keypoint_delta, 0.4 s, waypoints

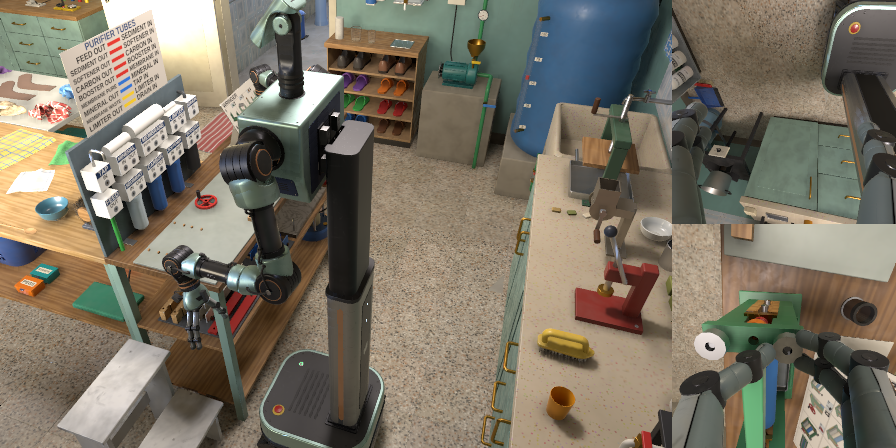R -306 1069 2017, 0 100 0, -99 0 14, 15, tips 0 -16 145, 12 18 146, -12 16 146. L -384 1216 1035, 29 92 -28, 38 16 91, 126, tips 0 75 145, 12 -74 147, -12 -74 147. Base. Camera 1293, -1 62 78, 100 1 0

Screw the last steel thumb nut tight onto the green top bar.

R500499499483499497516499503t500530483i500474488m500476489 L500500500 B500500500
